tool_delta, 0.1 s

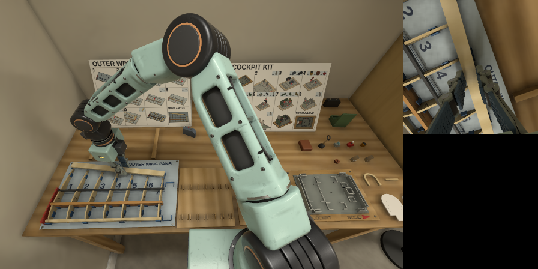R -298 636 345, -1 100 0, 11 0 99, 21. Base. Head -1 52. Camera 1535, 0 78 62, 100 0 0

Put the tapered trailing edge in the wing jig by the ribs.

R500500506500500501479
